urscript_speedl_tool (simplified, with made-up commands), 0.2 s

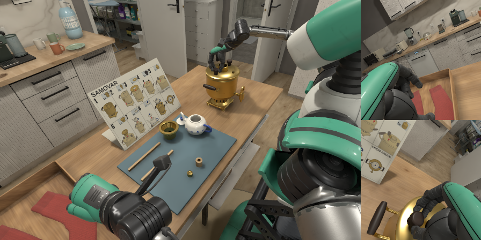R 146 455 897, -1 100 -1, -66 0 75, 19, tips 13 28 124, 24 63 125, 6 61 125, -10 43 56, -22 42 51. L -217 419 241, -34 86 37, 83 46 -31, 32, tips 16 -14 124, 15 -79 126, 6 -44 74, -10 -40 66, -21 -39 60. Base. Camera 699, -4 65 76, 100 6 0

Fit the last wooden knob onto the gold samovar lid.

right: speedl(in_tool([0.001, 0.000, -0.002, -0.04, 0.00, 1.98]), a=5)
right: rq_move(244)
right: set_thumb([0.000, 0.000, 0.000])
right: set_index([0.000, 0.000, 0.000])
right: set_middle([0.000, 0.000, 0.000])
right: set_ring([0.000, 0.000, 0.000])
right: set_little([0.000, 0.000, 0.000])
left: speedl(in_tool([0.000, 0.000, 0.000, 0.00, 0.00, 0.00]), a=5)
left: rq_move(169)
left: set_thumb([0.000, 0.000, 0.000])
left: set_index([0.000, 0.000, 0.000])
left: set_middle([0.000, 0.000, 0.000])
left: set_ring([0.000, 0.000, 0.000])
left: set_little([0.000, 0.000, 0.000])
set_base([0.000, 0.000, 0.00])
